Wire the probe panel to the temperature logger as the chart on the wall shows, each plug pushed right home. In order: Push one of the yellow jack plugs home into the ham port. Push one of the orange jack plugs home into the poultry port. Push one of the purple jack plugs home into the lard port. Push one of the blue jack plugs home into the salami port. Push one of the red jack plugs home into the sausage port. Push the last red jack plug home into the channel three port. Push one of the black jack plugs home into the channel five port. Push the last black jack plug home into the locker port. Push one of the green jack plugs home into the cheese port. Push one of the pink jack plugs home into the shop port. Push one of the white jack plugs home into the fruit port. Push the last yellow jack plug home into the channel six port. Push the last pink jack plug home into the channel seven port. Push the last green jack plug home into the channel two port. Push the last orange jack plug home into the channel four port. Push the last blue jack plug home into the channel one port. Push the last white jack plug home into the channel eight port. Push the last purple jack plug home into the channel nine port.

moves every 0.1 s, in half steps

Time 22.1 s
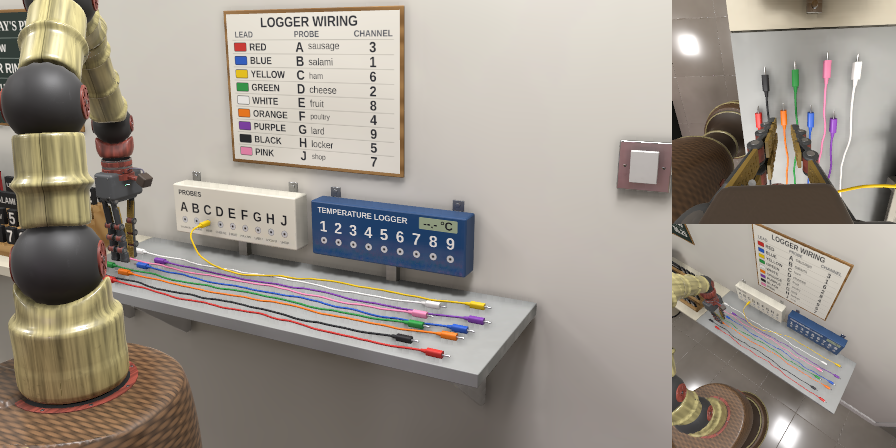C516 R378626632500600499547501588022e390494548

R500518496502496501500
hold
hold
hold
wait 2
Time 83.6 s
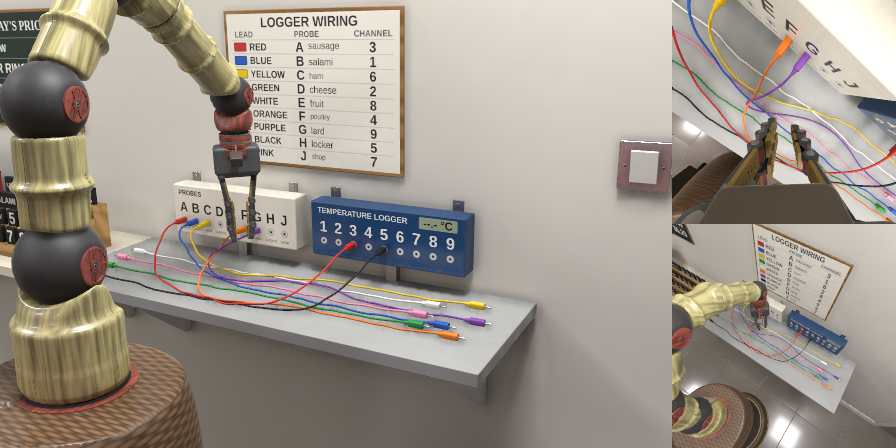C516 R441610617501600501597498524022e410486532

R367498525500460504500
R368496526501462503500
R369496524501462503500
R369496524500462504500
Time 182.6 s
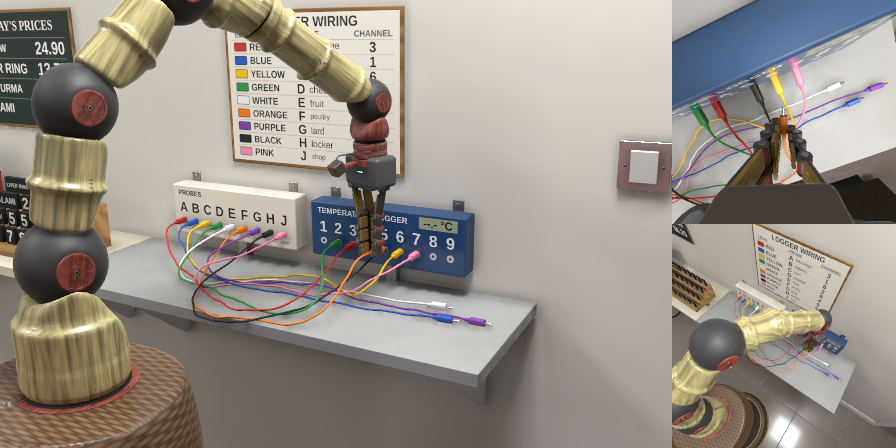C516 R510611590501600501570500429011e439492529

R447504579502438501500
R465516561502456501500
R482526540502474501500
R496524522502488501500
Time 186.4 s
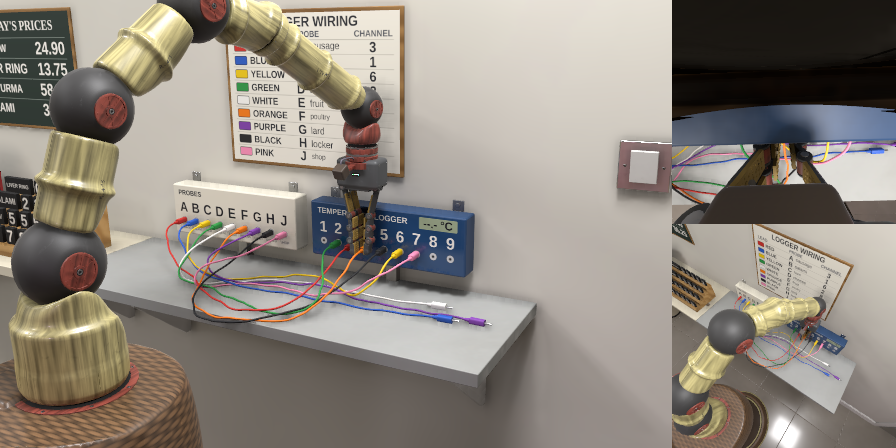C516 R507616607499600500588501452011e443499542

hold
R504492509
R501494503506500496511
R499494502
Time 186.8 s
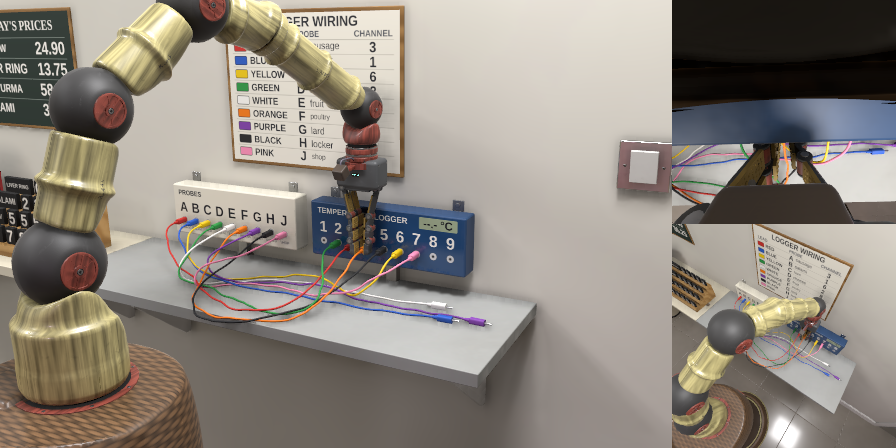C516 R507616607500600501588501452011e442499541

R499494502504500497500
hold
hold
hold
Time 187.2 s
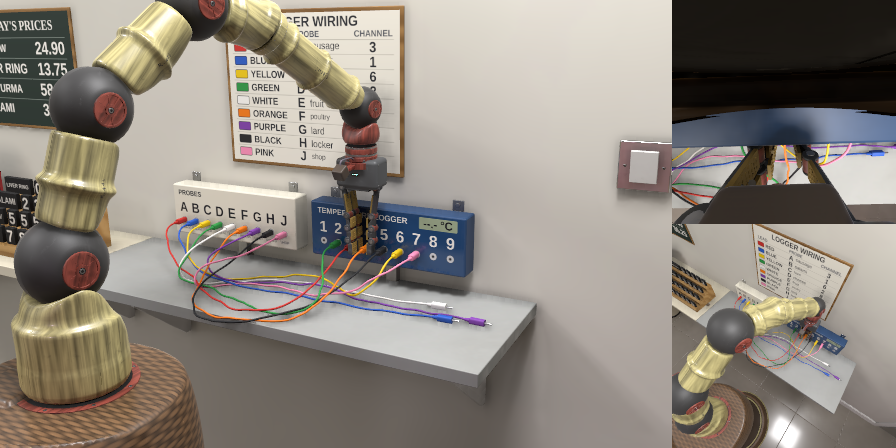C516 R507616608500600502588500452022e442498540

hold
hold
hold
R496488496
R493478487
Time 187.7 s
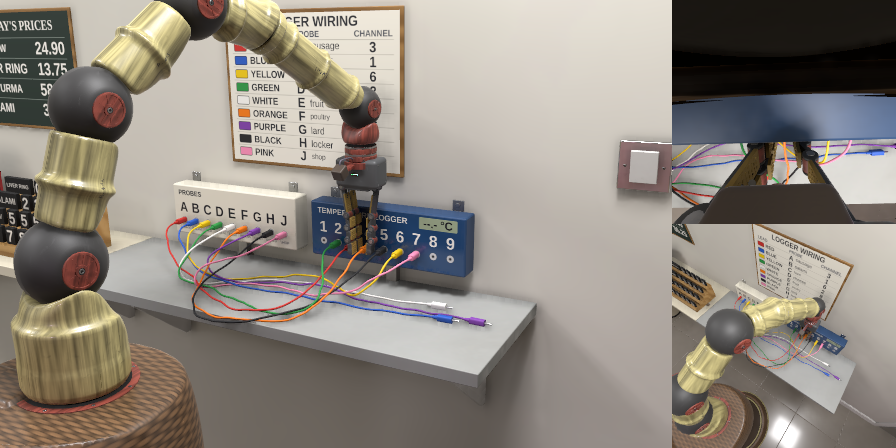C516 R507616607500600502588500452022e441497540

R488470470500506500500
R489474450500514500500
R504482435500528500500
R522492426499546502500
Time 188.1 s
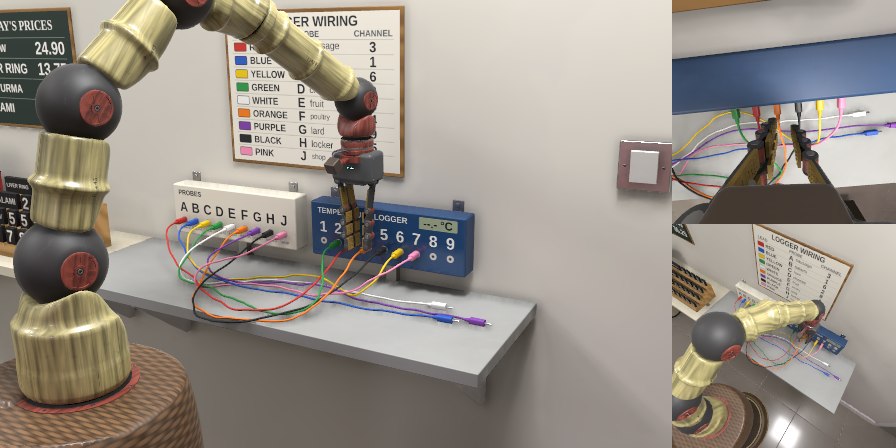C516 R506611598501600502582500443022e438493533

R541498422499562502500
R553500421499572502500
R557496421499576502500
R557496421497576501500
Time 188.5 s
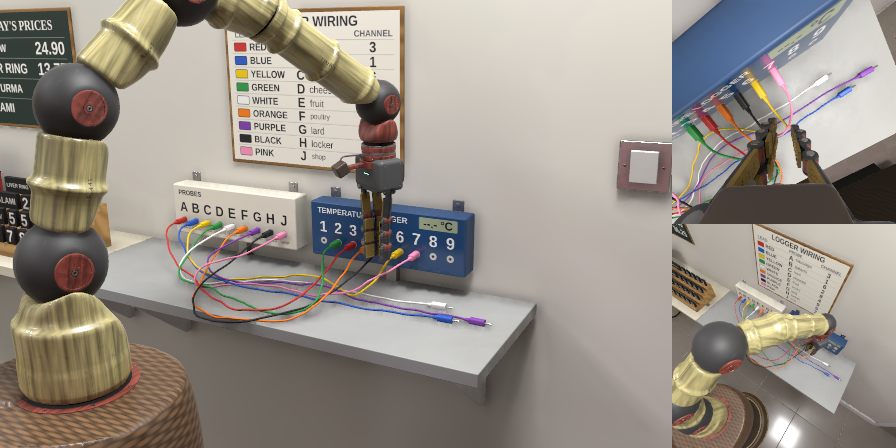C516 R517611582500600502545502411022e441492527

R557496421498576499500
R558498424498576499500
R564506436497576501500
R567522451497572501500
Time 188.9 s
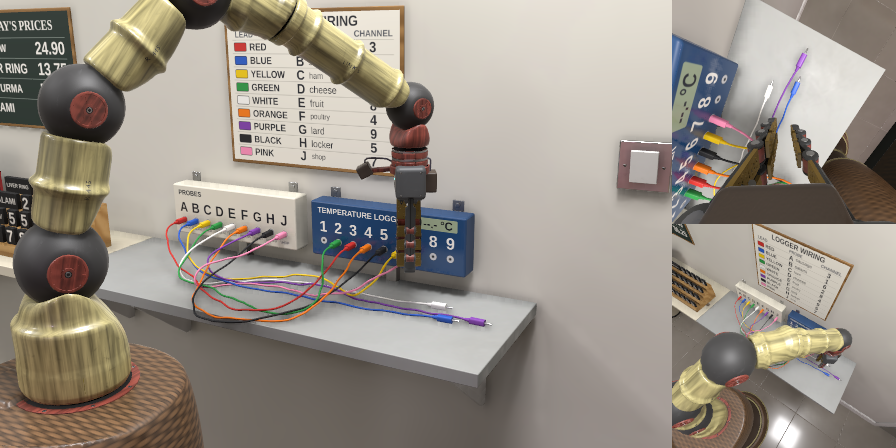C516 R530611566500600501491501400022e448494522

R563552469498562499500
R552572481498548499500
R530568490498528499500
R511548496499512497500
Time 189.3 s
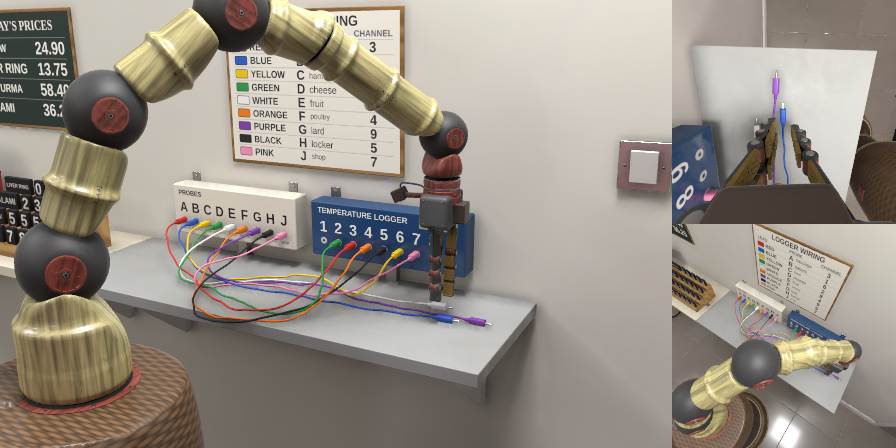C516 R541623562499600500457500410022e459502524

R500520500
R496502500
R497496501501500498500
hold
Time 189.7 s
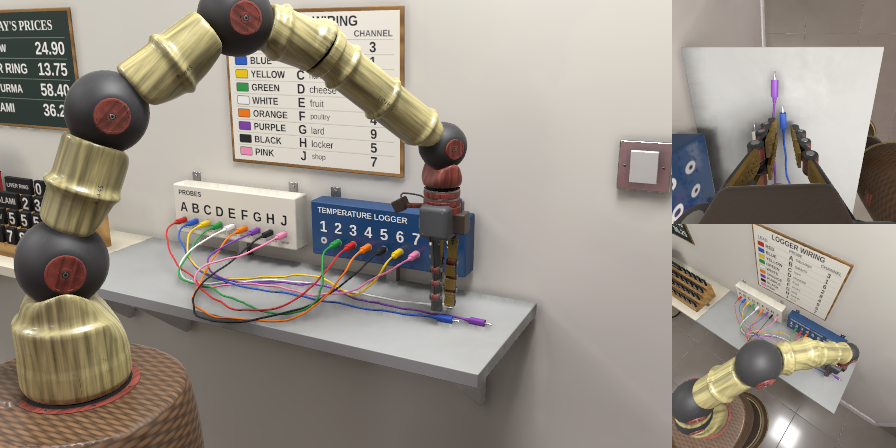C516 R541628562500600500455500411022e460503524

hold
hold
hold
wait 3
R496496500
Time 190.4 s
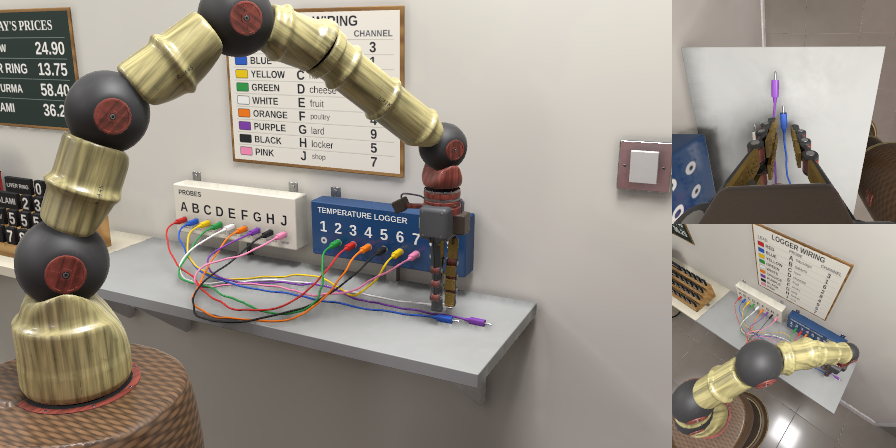C516 R542628562500600500455500411022e460503524

hold
hold
hold
R496504498
R494512499
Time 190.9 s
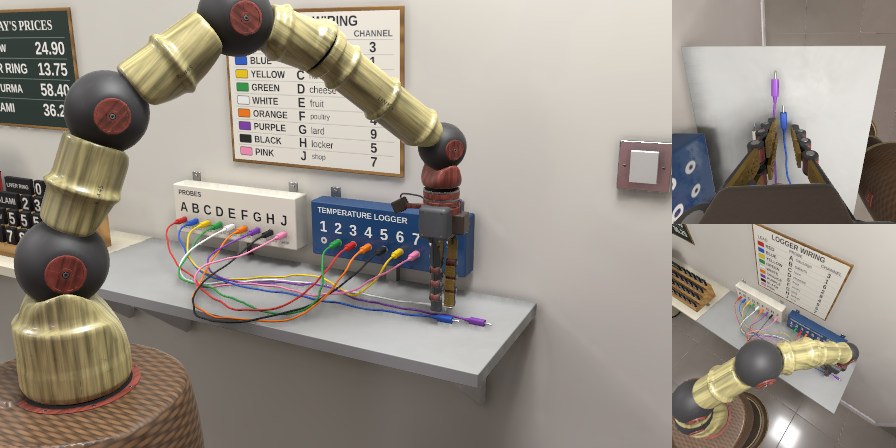C516 R541628562500600500455500411022e460503524

R494520499
R496522500
R496518500
R496508498
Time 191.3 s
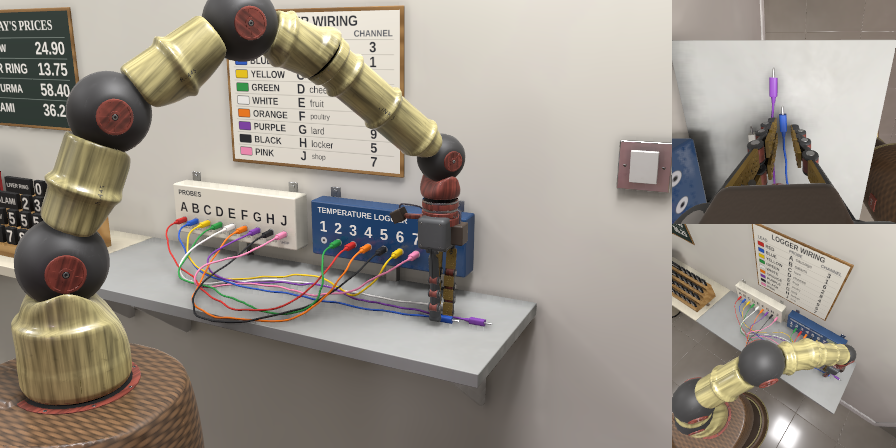C516 R541633562500600500455500411022e462505525

R496500498
hold
hold
R498498499500500500478
hold
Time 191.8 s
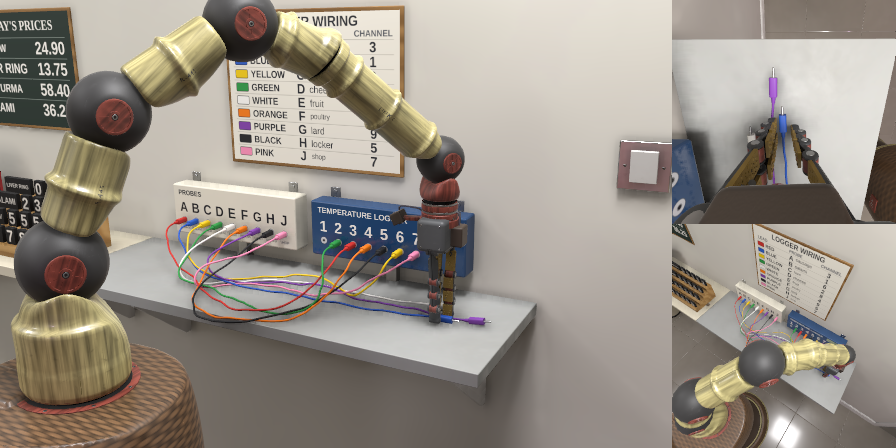C516 R541633562500600500455500411022e462505525

hold
hold
hold
hold
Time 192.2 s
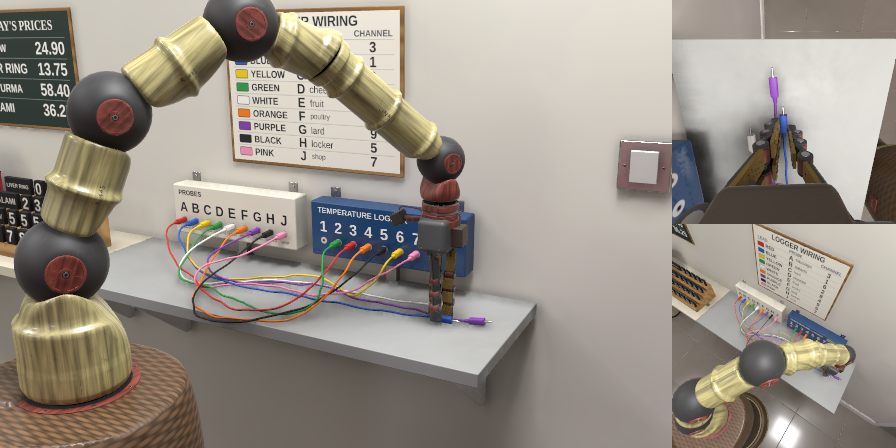C516 R541634562500600500455500411012e462505525

hold
hold
hold
hold
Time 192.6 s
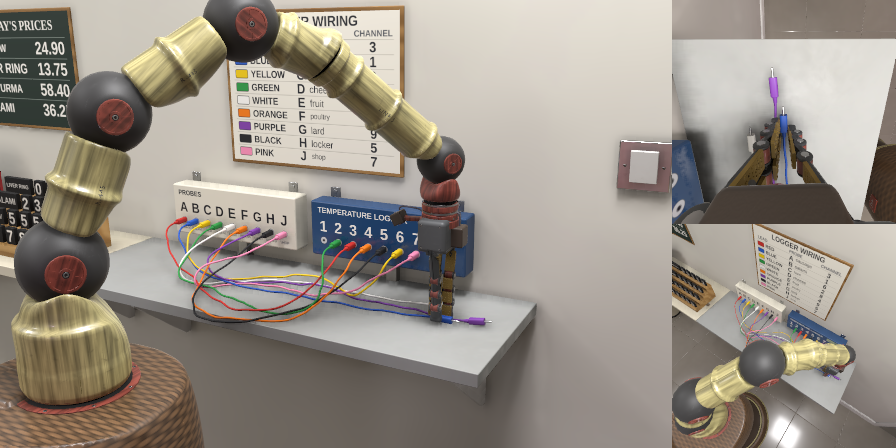C516 R541634562500600500455500411011e462505525

R494478499
R487456503500496500500
R469424513500482500500
R445406526500466500500
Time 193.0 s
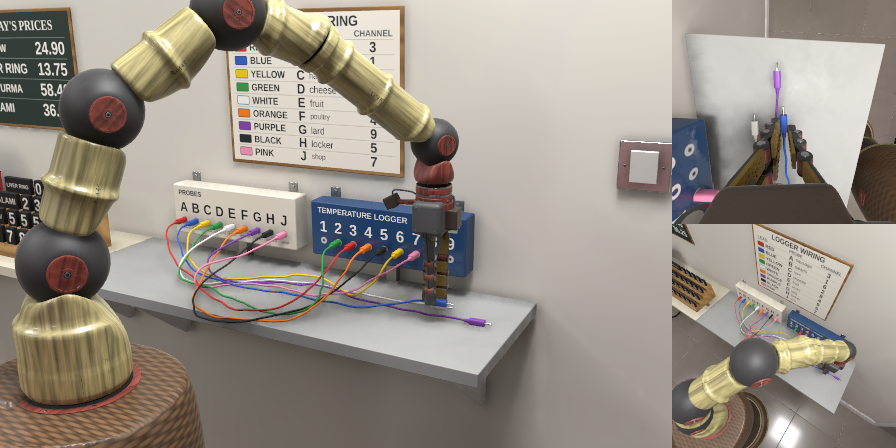C516 R537623564500600500463501407011e457501524

R419406549500448500500
R402426570500434500500
R395456584500426500500
R394482590500424500500
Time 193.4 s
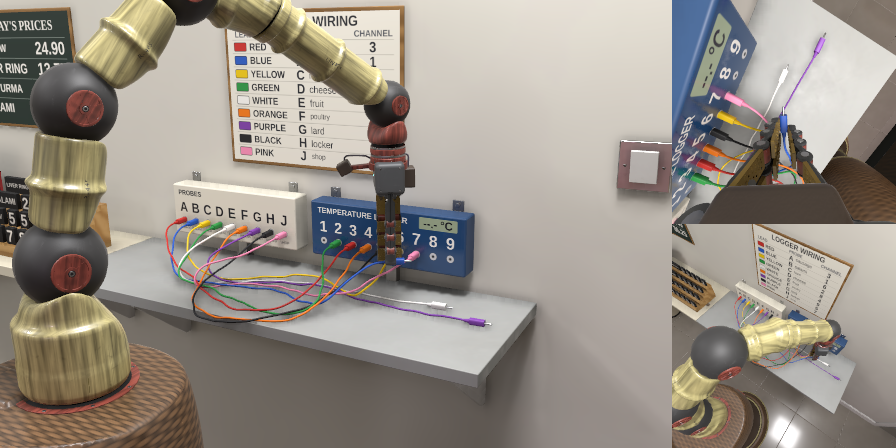C516 R517611578502600500509500400011e441492525

R394496590501422503500
R393498589501422503500
R393496589502424501500
R395496588502424501500
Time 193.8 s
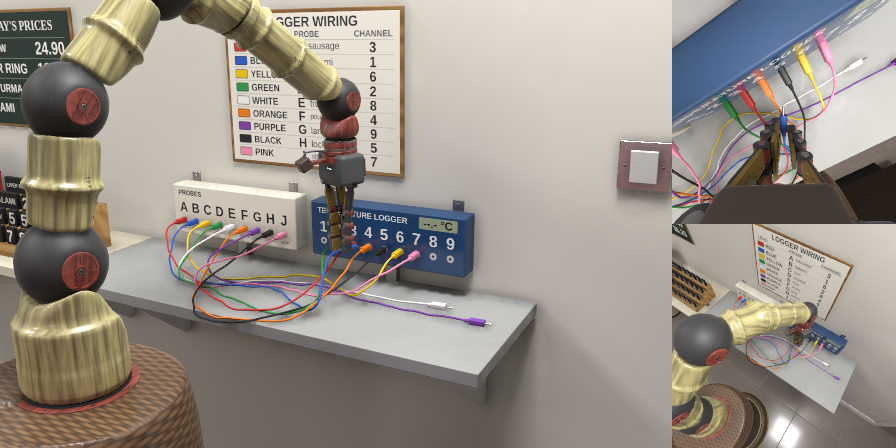C516 R495611597502600501560499420011e432490530

R405498587502430501500
R419504582502438501500
R446516567501456503500
R473522549501472503500
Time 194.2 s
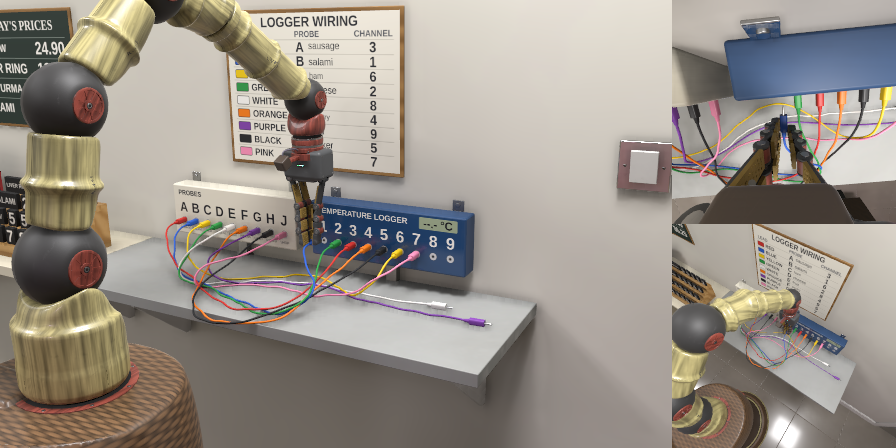C516 R481613613501600500586499449011e427491537

R495520529
R504508513
R504500502
R501496498503500499500
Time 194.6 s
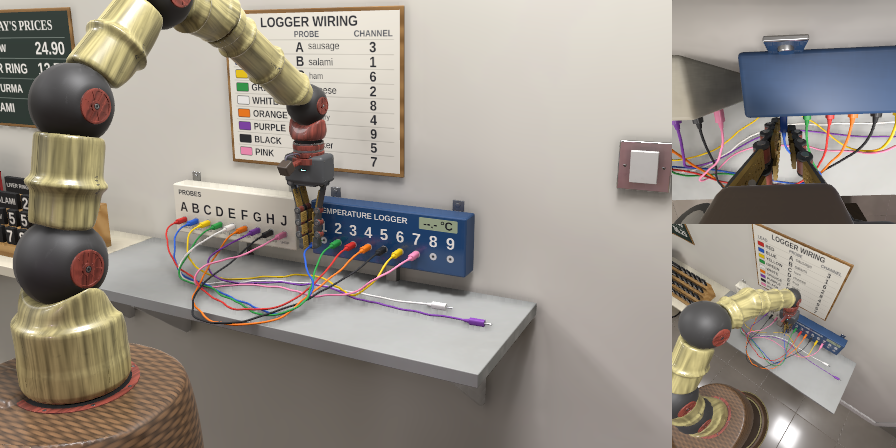C516 R481615616500600501588500452011e429493540

hold
hold
hold
hold
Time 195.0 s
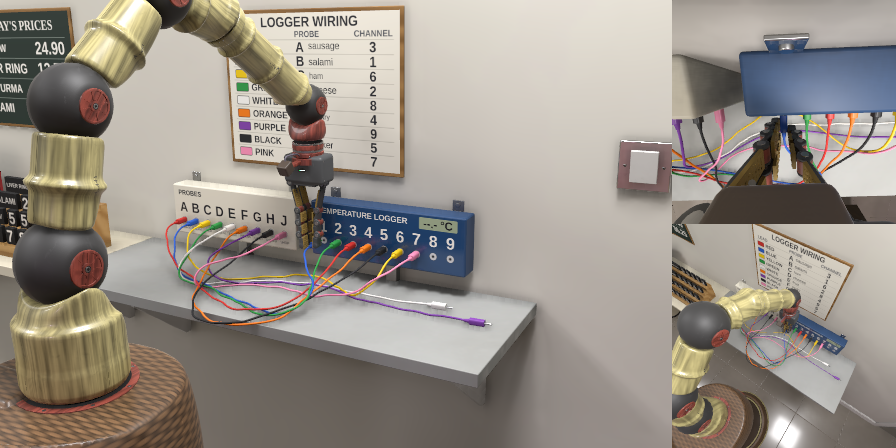C516 R481615616501600502588500452011e429493540

hold
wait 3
R502498496
hold
hold
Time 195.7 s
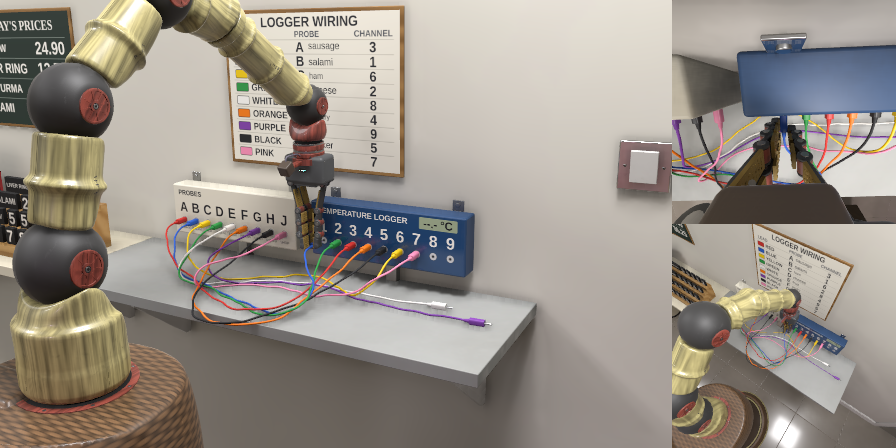C516 R481615616501600502588500452011e429493540

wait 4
R501496503
R504498506
R504498509
R505496507
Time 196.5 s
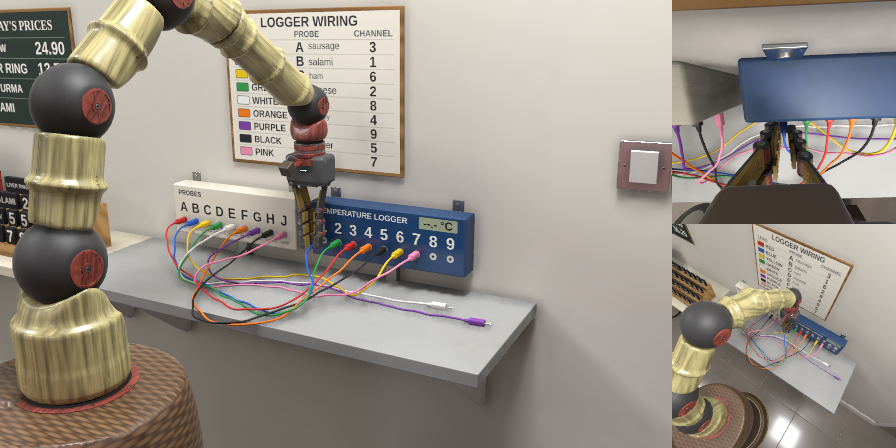C516 R482615617501600502588500452011e429494541

R504496506
R504496506
hold
hold
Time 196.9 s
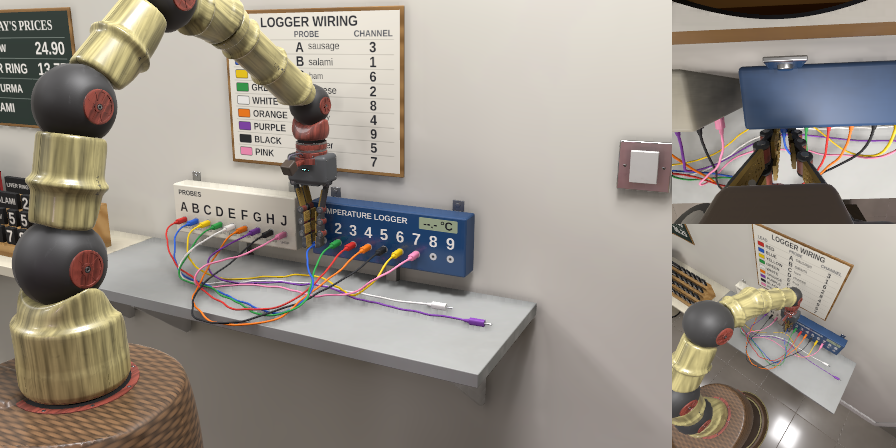C516 R483615618500600501588500452011e430495542

hold
R505494507
R509494513
R511492519
R511492519
